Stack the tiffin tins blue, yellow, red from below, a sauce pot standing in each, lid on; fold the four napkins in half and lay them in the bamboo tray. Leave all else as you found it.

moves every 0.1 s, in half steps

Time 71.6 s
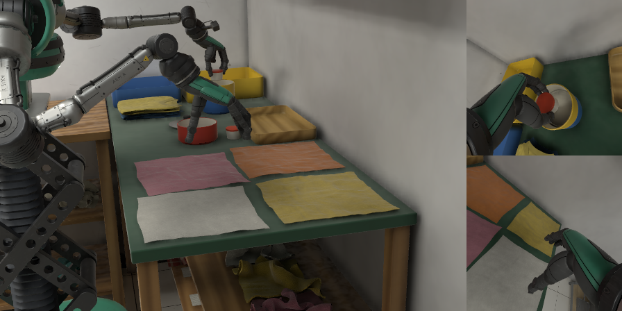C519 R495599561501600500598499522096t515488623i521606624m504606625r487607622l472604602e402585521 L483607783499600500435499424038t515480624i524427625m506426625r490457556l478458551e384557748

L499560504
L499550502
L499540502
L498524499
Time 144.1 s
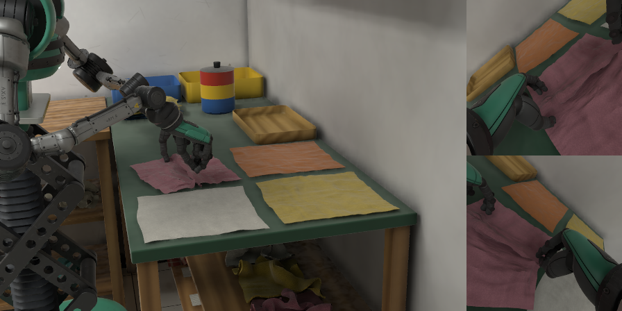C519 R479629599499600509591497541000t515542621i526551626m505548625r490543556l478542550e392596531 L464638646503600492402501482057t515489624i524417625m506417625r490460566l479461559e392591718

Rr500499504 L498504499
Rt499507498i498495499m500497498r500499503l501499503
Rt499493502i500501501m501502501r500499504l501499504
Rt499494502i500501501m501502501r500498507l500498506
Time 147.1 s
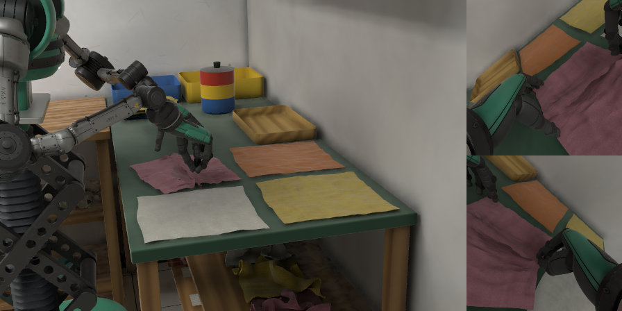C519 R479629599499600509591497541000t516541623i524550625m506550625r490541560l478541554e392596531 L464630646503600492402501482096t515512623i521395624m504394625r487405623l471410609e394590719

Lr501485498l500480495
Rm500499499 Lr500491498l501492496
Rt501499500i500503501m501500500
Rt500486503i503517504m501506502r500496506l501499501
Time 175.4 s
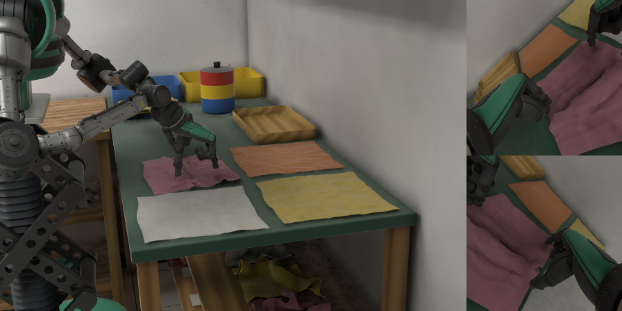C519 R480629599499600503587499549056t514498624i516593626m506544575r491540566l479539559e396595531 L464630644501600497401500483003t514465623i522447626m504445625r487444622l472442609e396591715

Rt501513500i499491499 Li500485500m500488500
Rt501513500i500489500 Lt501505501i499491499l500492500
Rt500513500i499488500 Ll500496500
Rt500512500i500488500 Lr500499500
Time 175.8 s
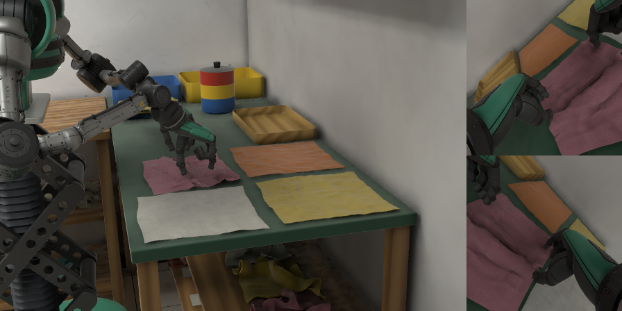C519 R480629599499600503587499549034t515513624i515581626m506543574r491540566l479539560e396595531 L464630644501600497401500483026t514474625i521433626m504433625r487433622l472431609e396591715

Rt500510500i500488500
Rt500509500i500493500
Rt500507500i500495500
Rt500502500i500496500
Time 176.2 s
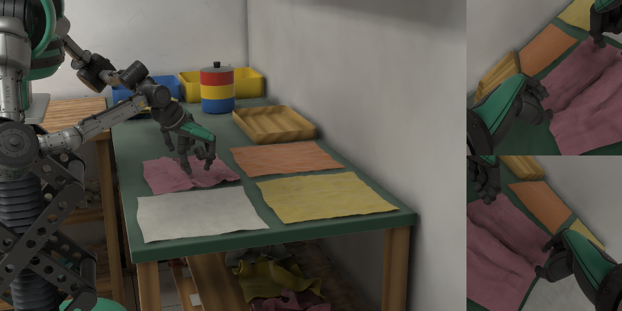C519 R480629599499600503587499549018t515524624i515571626m506543574r491540566l479539560e396595531 L464630644501600497401500483026t515474625i521433625m504433625r487432622l472430609e396591715

Rt500499500i500498500
Rt500504499i500493499m500500499r499500499l500500499
Rt500499500i500499500m500500501r499500500l501500500
Rt500504499i500495499m500501500r500500499l500500499
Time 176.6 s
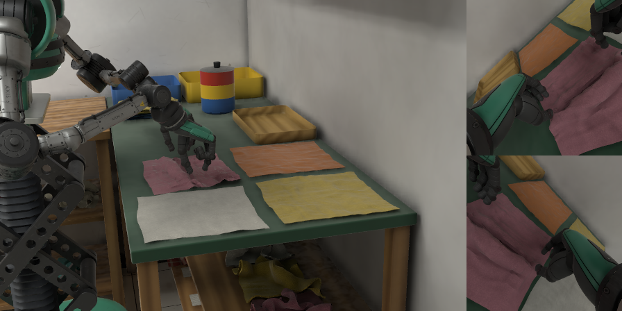C519 R480629599499600503587499549013t515527624i515566625m506543573r490540566l479539559e396595531 L464630644501600497401500483026t515474625i521433625m504433625r487432622l472430609e396591715

Rt500500501i500502500m500501501r500500501l500500501
hold
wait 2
Rt500503500i499499500 Lt500496500i500502500m500502500r500502500l500502500
Rt500507499i500496500 Lt500493500i500505500m500505500r500506500l500505500
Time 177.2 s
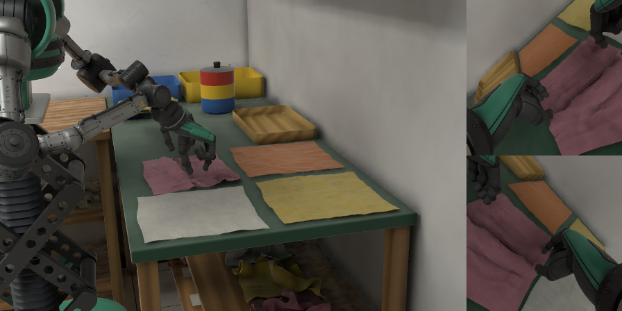C519 R480629599499600503587499549014t515527625i515567625m506544574r490540567l479539560e396595531 L464630644501600497401500483025t515473625i521433625m504433625r487432622l472430609e396591715

Li500505500l500505500
Rt500505500i500495500 Lt500494500i500505500m500505500r500506500l500506500
Rt500503500i500496500 Lt500494500i500506500m500505500r500506500l500506500
Rt500503500i500496500 Lt500494500i500506500m500505500r500506500l500506500
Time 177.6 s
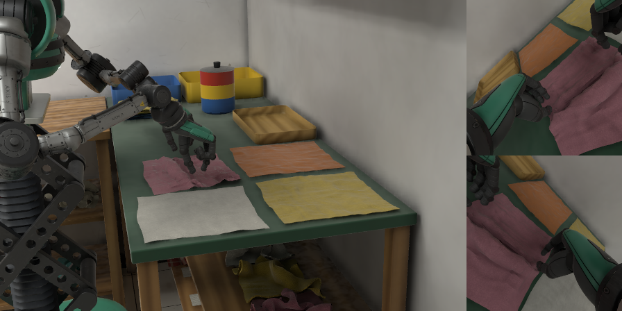C519 R480629599499600503587499549004t515534624i515562625m506544574r490540567l479539560e396595531 L464630644501600497401500483011t515466625i521439626m504439625r487440622l472438609e396591715

Rt500504500i501495500 Lt500494500i500506500m500505500r500506500l500506500
Rt500504500i501495500 Lt500494500i500506500m500505500r500506500l500506500
Rt500504500i501495500 Lt500495500i500506500m500505500r500505500l501506500
Rt500504500i500495500 Lm500506500
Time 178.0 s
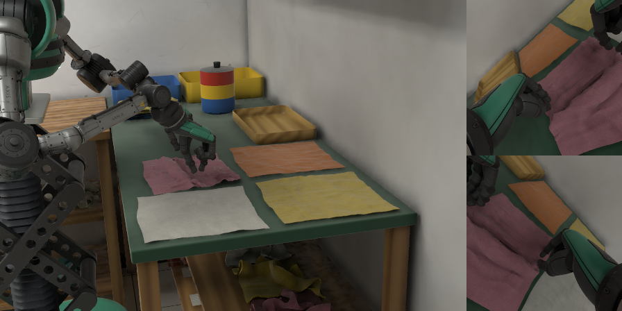C519 R480629599499600503587499549000t515538624i516557626m506544574r490540567l479539560e396595531 L464630644501600497401500483000t515459625i521446626m504446626r487447622l472445610e396591715

Rt500504500i500495500 Lt501495498i499503498m500501499
Rt500504500i500495500 Lt501492497i499505498m500501499
Rt500504499i501495499m500500499r500500499l500500499 Lt501494498
Rt500508497i501491497m500500497r500500497l501500497
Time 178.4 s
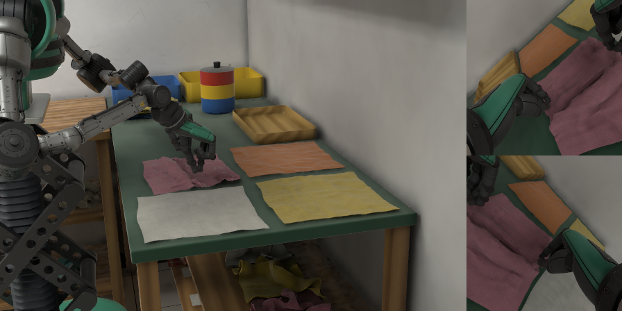C519 R480629599499600503587499549000t515541625i516552626m506544574r490540566l478539560e396595531 L464630644501600497401500483000t515457624i521447626m504448625r487449622l473447609e396591715

Rt500506498i501494498
Rt500505499i500498499m500500497r500500497l501500497 Li500504499
Rt500504499i500501500m500500499r500501499l500500499
Rt500503499m500499501r500501501l500500501
Rm500499503l500500502
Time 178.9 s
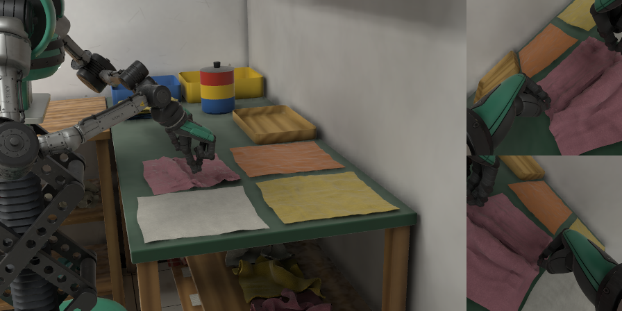C519 R480629599499600503587499549000t515539625i517550625m506544571r490540563l479539557e396595531 L464630644501600497401500483000t514457624i521448626m504448625r487449622l473447609e396591715

Rm500500503r500500502l500500502
hold
Rr500500501l500500501
hold
Lt501496498
hold
Ri500501500
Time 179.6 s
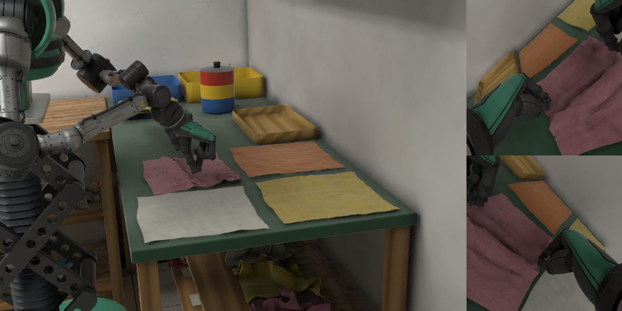C519 R480629599499600503587499549000t515539625i517550625m506544574r490540566l478539559e396595531 L464630644501600497401500483000t514457624i521448626m504448625r487449622l473447609e396591715

Li500503499
hold
hold
hold
Ri500502500
hold
hold
hold
Ri500501500
hold
hold
hold
hold
Rt500503499
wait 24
R487498498498500503500 L490498497499502502500
R473498496497500505500i500502500 L477498494498504506500
R455500490496502509500 L463500491499508509500
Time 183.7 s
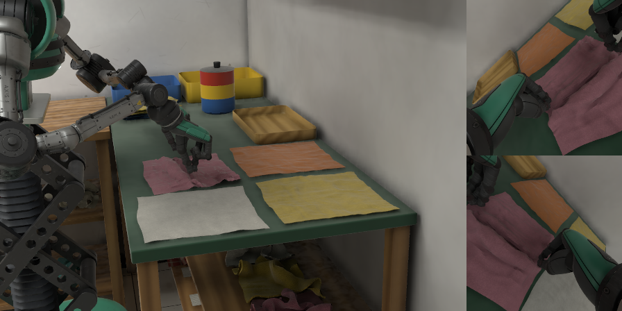C519 R477629599497600502587502549000t515539625i517550625m506544574r490540566l478539559e395594530 L461630643498600496401498485000t515457624i522448626m504448625r487449622l473447609e395591715

R445500488495502511500 L452500488498510513500e493498510
R438500488494502513500 L446502489500512514500
R438500488492500514500 L448500487500510514500
R440504487492500514500 L449504489498510513500
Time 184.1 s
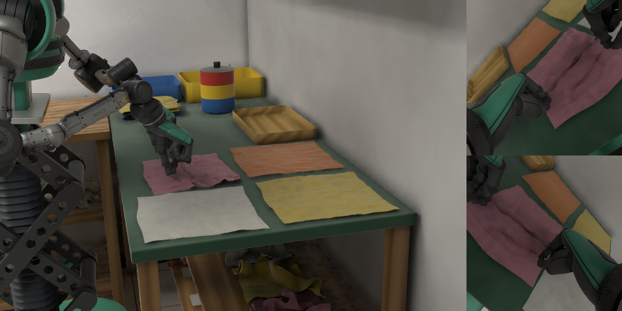C519 R464629596488599497587512547000t515539625i517550625m506544574r490540566l478539559e390592526 L450630640488599496401488493000t515457624i522448626m504448625r487449622l473447609e394591717

R448508487494502513500 L456508489498510513500
R466520493 L470522494
R485530497498500503500 L488532496499502504500
R496534499 L498534499
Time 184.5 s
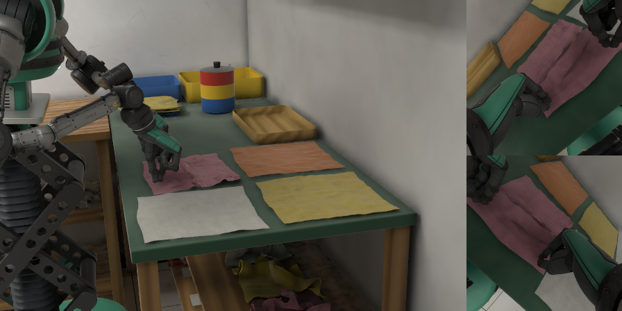C519 R457634594483598495587517546000t515539625i517550625m506544574r490540566l478539559e385591525 L444635639483598496402483497000t515457624i522448626m504448625r487449622l473447609e391593717

R500526500 L501526498
R500514500 L500514500
hold
hold
hold
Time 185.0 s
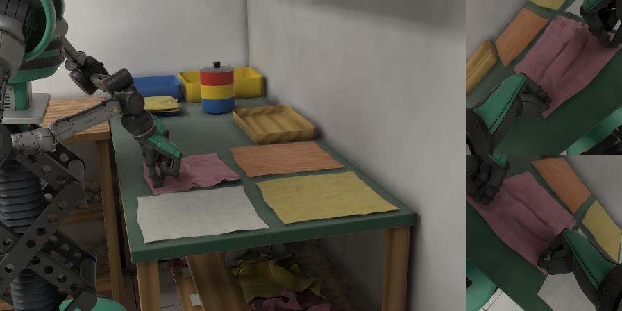C519 R457637594483598495587517546000t515539625i517550625m506544574r490540566l478539559e385591525 L444638639483598496402483497000t515457624i522448626m504448625r487449622l473447609e390593717

R500500500
L500500500
R500502500 L500502500
R500504500 L498502499
R498504499 L498504499
R498504499 Lt501493499i499504499m500501500r500504500l500504500
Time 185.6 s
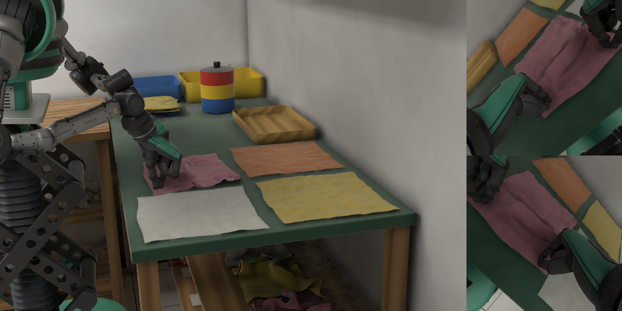C519 R457637594483598495587517546000t515539625i517550625m506544574r490540566l478539559e385591525 L444638639483598496402483497000t514457624i522448626m504448625r487449622l473447610e390593717

Rt501510498i501495498m500500498r500500498l501500498 L498504499t501492498i499504498
R496504499t501512497i501493497m500500497r500500497 L496504499t501491498i499504498
R491504499m500500497r500500497l501500497 L491504499i499505498
R487502498m500500497r500500497 L487504498
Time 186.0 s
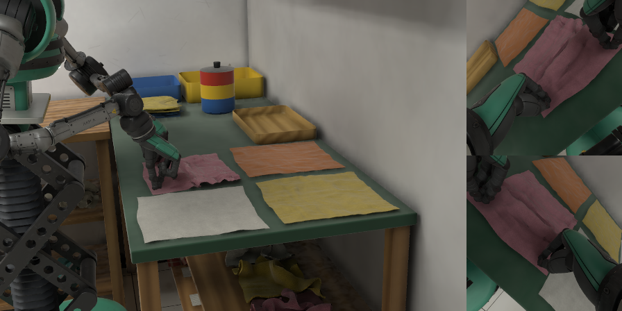C519 R456638594483598495587517546000t514539625i518549625m506544571r490540563l479539557e384591525 L444638639484599495401483497000t514456624i521447626m504448625r487453622l473451609e389593717

R483500496t501512497i501493498m500500497r500500497l500500498 L481504496
R479500495m500500497r500500497l500500498 L478502497
R477500494m500500497r500500497l500501498 L476502495
R476502495t501512497i500491497m500500497r500501498l500501498 L477502494
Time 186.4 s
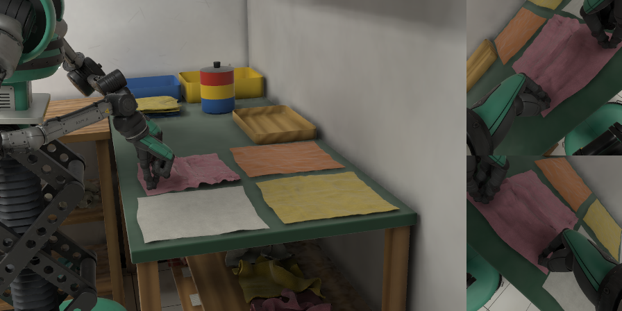C519 R453637593484598495587517546000t514542625i518551626m506544567r490540559l479540554e381589523 L440638638483599495401483497000t514456624i521447626m504448625r487453622l473451609e388594717

R477502494m500500497r500501498l500501498 L477500494
R477500494m500501498 L479500495
R479500495r499501499l500501499 L479500495
R482498497i502489496 L481502496
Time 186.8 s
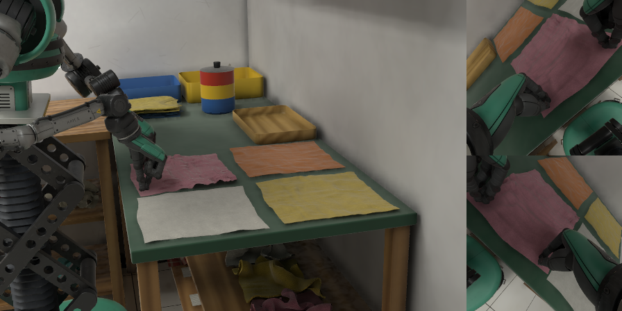C519 R448637592483598495587517546000t514542626i517551626m506545565r490541558l478541552e377587521 L435638637483598496402483497000t514456624i521447626m504448625r487453622l473451609e386595717

R485498497t502512496r500501499 L485502497
R490500497t502513496 L487504498
R492502497t502514496i502489496 L491504499
L494504498
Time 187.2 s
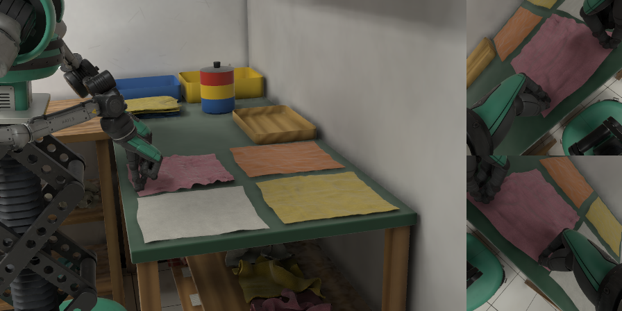C519 R446637592483598495587517546000t514541626i517550625m506545565r490542557l478541552e375585521 L434638636483599495401483497000t514456624i521447626m504448625r487453622l473451609e385595717

R498500499
hold
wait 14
R500488500 L497492500
R500476500i501490496 L497480500i500506498l500499500
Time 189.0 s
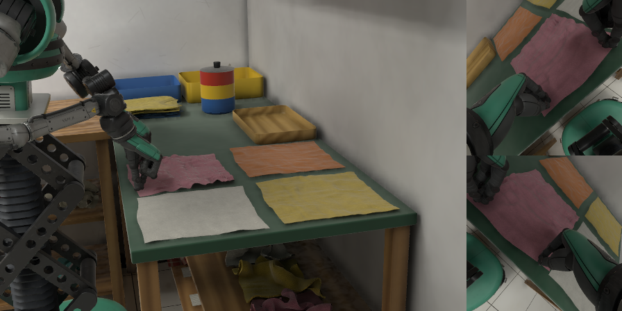C519 R446636591483598495587517546000t514541626i517550625m506545565r490542557l478541552e375585520 L433637636483598495402483497000t514456624i521447626m504448625r487453622l473451609e385595717

R500468500t502504499i500499500m500499502r500499502l501499501 L502470501t501502500i500498500m500494501r499492501l498494501
R500468500t501487500i498516501m500499506r500499504l500500503 L503468500t501518501i500486501m500485501r499480501l497480502
R508480503501500498500t501476499i498526502m500500506r500498508l500499504 L508478503t501530501i501477500m499474502r499469501l499474501
R517492504t501479499i498525500m500500506l500499503 L515492503501498498500t501526499i500478499m501482499r500478500
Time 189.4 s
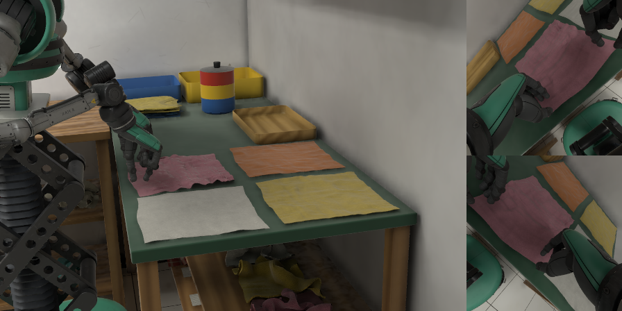C519 R447631592484599495587516546015t515526626i515568627m506544570r490540563l478540556e376585520 L434632637483598496401483497031t515476626i522431627m503429627r486429623l470430611e386595717

R525500506502500497500t500483498i499517499m500500502 L525500506501496496500i500485499m501487499r502490498l502489499
R534500507505502493500m500500502r500500502l500500502 L531500508500496493500r501495498l502492498
R537498509505502493500m500500502l500500502 L535500510501496491500t500502500
R537498507505500493500 L535500510501496491500
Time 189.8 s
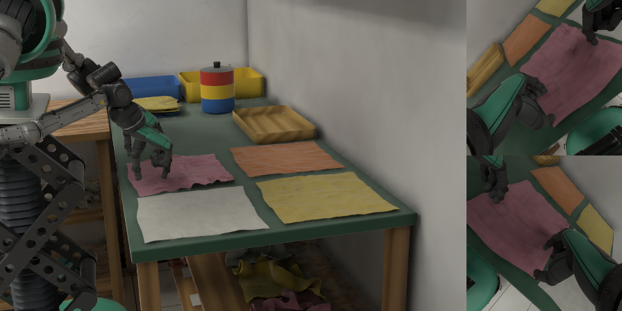C519 R454631593487599498588512546032t515515624i515579626m506544573r490540566l478540558e380587522 L441632638488599496401488494050t515486624i521421626m504421625r487421621l473419609e388595717

R537500507503500492500l501499502 L535500510500496493500l500498500
R539500508503500492500 L536500508500496493500l500499500e513492502
R537500509503500492500 L536500508500496493500
R537500509505500493500 L535500510500496493500
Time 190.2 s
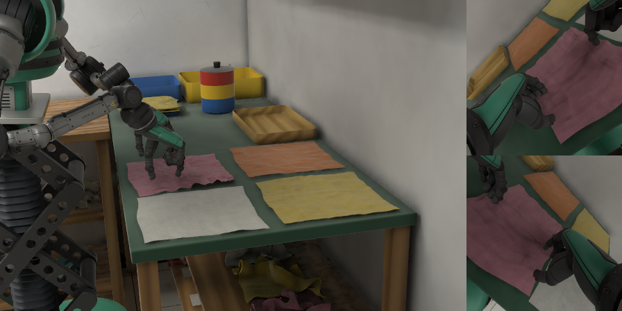C519 R462631595492600500588507547032t515514624i515579626m506544574r490540566l479539559e384590524 L448632640493600496401493491050t515486624i521421626m504421625r487420621l473418609e390593717

R536500508505502493500 L535500510501496491500
R536498508505502493500 L533500509503496492500
R533498506503500492500 L529500508502496494500
R528500505502500494500 L526500509501496496500
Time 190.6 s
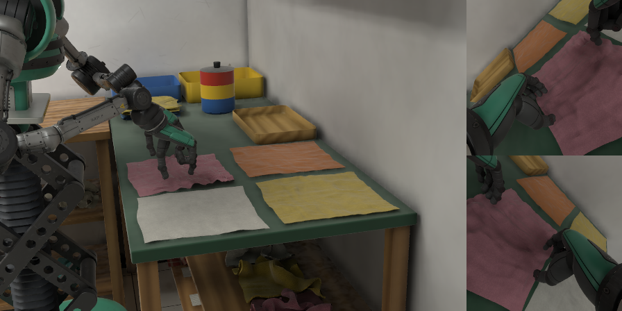C519 R470631597497600503589501546032t515514624i515579626m506544574r490540566l479539559e387592526 L455632642498600497401498488050t515486624i521421626m504421625r487420621l473418609e391593716

R521500505502500497500 L521500505499498494500
R515500503502500497500 L515502503
R509504501 L508504503
R502508501 L502508501
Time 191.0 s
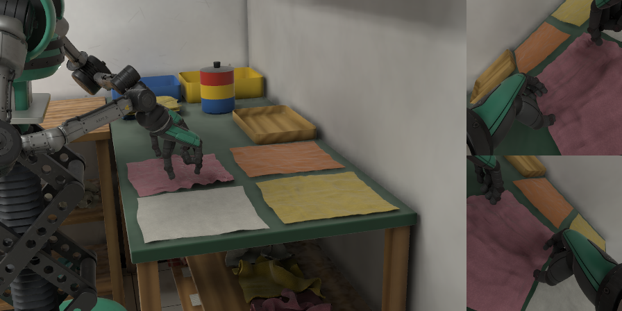C519 R472631597499600504589499546032t515514624i515579626m506544574r490540566l479539559e389593527 L458633643500600497401500487050t515486624i521421626m504421625r487420621l473418609e392593716

R500516500 L500516500500498500500
R498520499 L498520499
R500518500 L498518499
R500514500 L498514499
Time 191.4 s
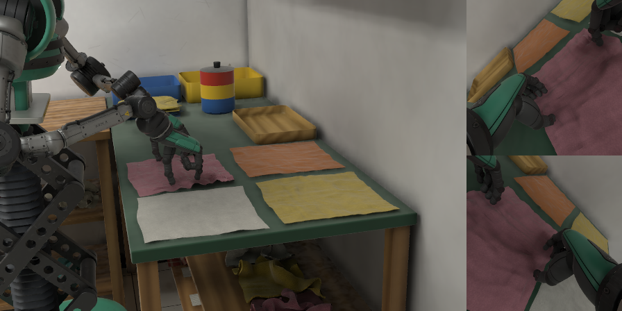C519 R472635597499600504589499546032t515514624i515579626m506544574r490540566l479539559e388593528 L458637643500600497401500487050t515486624i521421626m504421625r487420621l473418609e391594716

R500510500 L500510500
R500508500 L499508502
hold
R500500500
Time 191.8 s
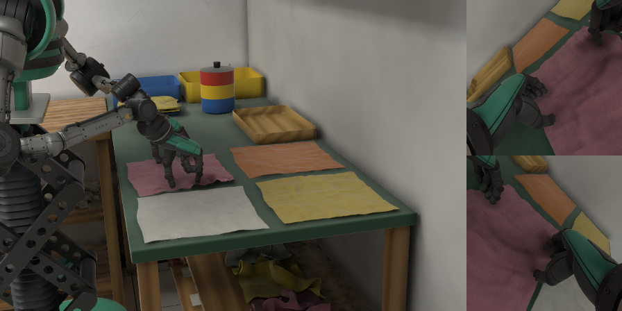C519 R472637597499600504589499546032t515514624i515579626m506544574r490540566l479539559e388593528 L458638643500600497401500487050t515486624i521421626m504421625r487420621l473418609e390594716

L500500500
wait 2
R500502500 L500502500
R500504500 L500504500
R499506502 L500506500m499500500
R499506502 L500508500
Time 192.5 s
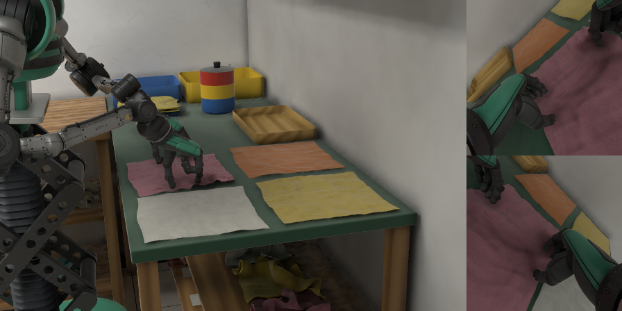C519 R472637597499600504589499546032t515514624i515579626m506544574r490540566l479539559e388593528 L458638643501600497401500487050t515486624i521421626m504421625r487420621l473418609e390594715

R500508500
R500508500 Li500500499
L500506500
Rt501500501 Lm500499501
hold
R498506499
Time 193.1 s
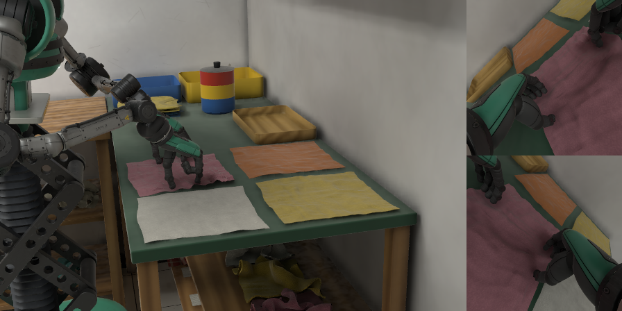C519 R472637598499600504589499546032t514514625i515579626m506544574r490540566l479539559e388593528 L458638643501600497401500487050t515486624i521421625m504421625r487420621l473418609e390594715

hold
Li500500501m500498501
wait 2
R500506500499500502500t501499500 L499506502500500500500
R500506500498500503500t502499500 Lt501499500
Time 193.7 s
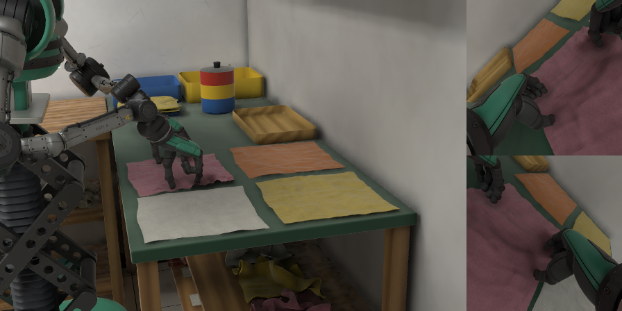C519 R472637597498600503589500546032t515515625i515579625m506544574r490540566l479539559e388593528 L458638643501600497401501487050t515486624i521421626m504421625r487420621l473418609e390594715

hold
R500506500t501500500 L500508500500500500500m500498501
Rt499500500 L500506500
R500508500
hold
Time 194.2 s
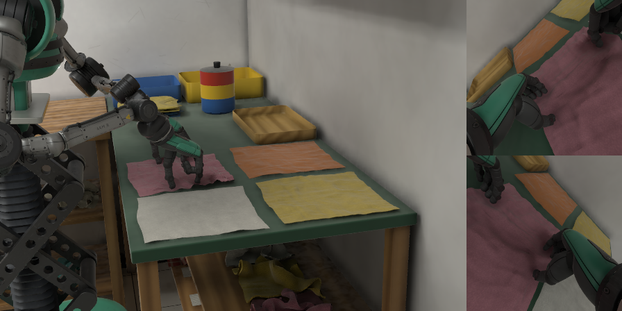C519 R472637598498600503589500546032t516514625i515579625m506544574r490540566l479539559e388594528 L458638643501600497401501487050t515486624i521421626m504421625r487420621l473418609e390594715

Ri501501500
Lm500498501
R498508499499500504500
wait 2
R498508499499500502500i500501500
hold
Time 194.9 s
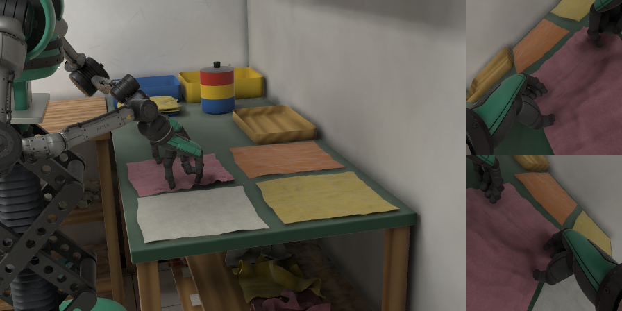C519 R472637597498600503589501546032t515514625i515579625m506544574r490540566l479539559e389594528 L458638643501600497401501487050t515486624i521421626m504421625r487420621l473418609e390594715

hold
R500506500t500505500i500496501 Lt500495500i500505499m500505500r500505500l500505500
hold
R500508500i500495500 Li500506500r500505500l500505500
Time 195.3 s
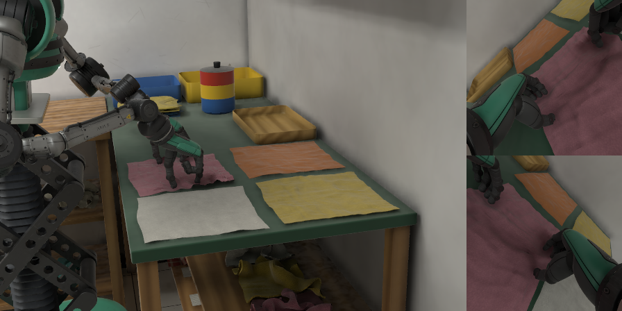C519 R473637598498600503589501546028t515518625i515578626m506544574r490540566l479539559e389594528 L458638643501600497401501487045t515484624i521425625m504423625r487424621l472423609e390594715

Rt500505500i500494500 Lt500495500i500504500m500505500r500505500l500505500
Ri500494500 Li500504500m500505500r500505500l500505500
R497508498t499504500 Lt500495500i500505500m500505500r500505500l500505500
Rt499505500i500493500 Lt500495500m500505500r500505500l500505500
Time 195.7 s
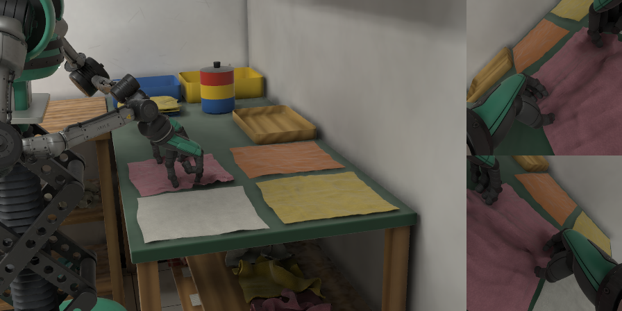C519 R473637598498600503589500546023t515522625i515577626m506544574r490540566l479539559e389594529 L458638643501600497401501487039t515483625i521431625m504427625r487430621l472428609e390594715

Rt500505499i501492499 Lt500494500i500504500m500505500r500505500l500505500
Rt500505499 Lt500493500i500505500m500505500r500505500l500505500
Rt500505500i500491499 Lt500492500i500505500m500505500r500505500l500505500
Rt500503500i500494500 Lt500497499i500505500m500505500r500505500l500505500
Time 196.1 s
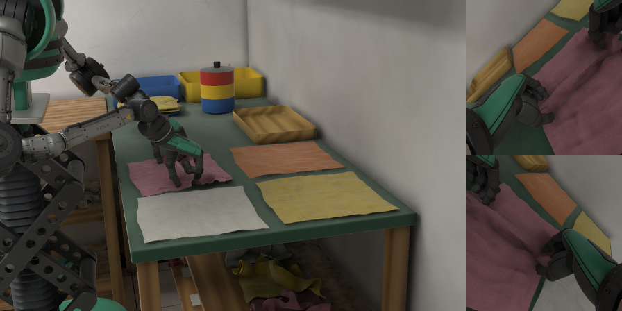C519 R473637598498600503589500546015t515528624i515572626m506544574r490540566l479539559e389594528 L458638642501600497401500487032t514482625i521436625m504433625r487436621l472435609e390594715

Rt500503500 L502506501i500505500m500505500r500505500l500505500
Rt500504500i500493500 L502504501i500505500m500505500r500505500l500505500
Ri501492499 Li500505500m500505500r500505500l500505500
Rt500503500i501492499 L499506502i500505500m500505500r500505500l500506500
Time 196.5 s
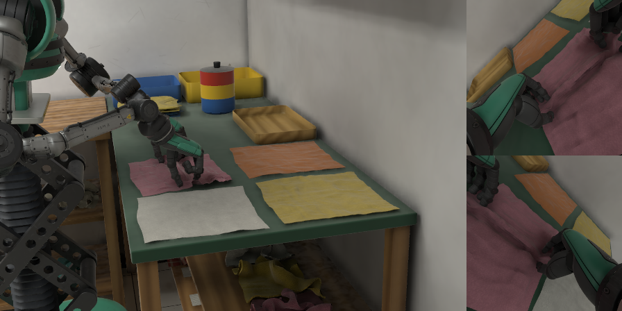C519 R473637598498600503589500546010t515532624i515569626m506544574r490540566l479539559e389594528 L458638643501600497401501487024t515479624i521442626m504438625r487443621l472441609e390594715

Rt500504500i501491499 Li500505500m500505500r500505500l500506500
L497506500i500506500m500505500r500505500l501506500
Rt500504500 Li500506499m500505500r500505500l501506500
Rt500504500i501493500 L497508500i500507499m500505500r500505500l501505500
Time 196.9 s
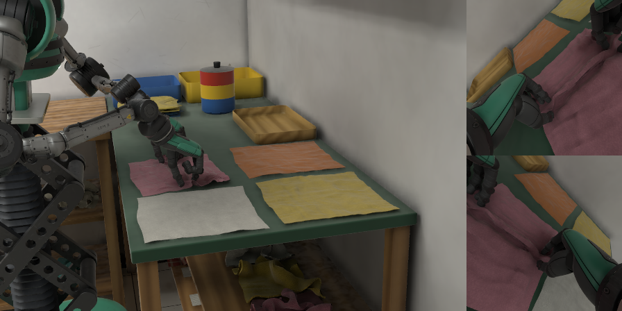C519 R473637598498600503589500546004t515536624i515565626m506544574r490540566l479539559e389594528 L458638643502600497401501487019t515479624i521448626m504443625r487449622l472449610e390594716

Rt500504500 Li500506498m500505500r500505500
Rt500504500i501492499 Li500504499m500504500
Rt500504500i501490499 Lt501493500i500501500m500500499
R497508498t500504500 Lt501488499i499502500m500500499
